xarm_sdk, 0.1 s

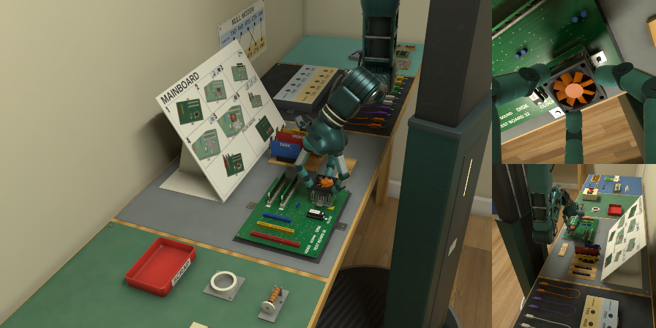R 80 202 67, 0 1 -100, -71 -71 0, 51, tips 0 -34 152, 27 15 151, -31 18 152. Base. Camera -419 1000 723, 57 -62 -54, -76 -65 -7
arm.set_servo_cartesian([80.1, 201.8, 67.1, -179.8, 0.4, -45.0])
arm.set_gripper_position(293)
arm.move_thumb(0.0, -34.4, 152.3)
arm.move_index(26.8, 15.5, 151.1)
arm.move_middle(-31.2, 18.0, 152.0)
base.move(0.0, 0.0, 0.0)

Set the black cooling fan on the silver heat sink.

arm.set_servo_cartesian([80.3, 201.6, 67.2, -179.8, 0.4, -45.0])
arm.set_gripper_position(208)
arm.move_thumb(0.0, -20.4, 147.2)
arm.move_index(16.8, 11.5, 148.1)
arm.move_middle(-15.2, 5.0, 145.1)
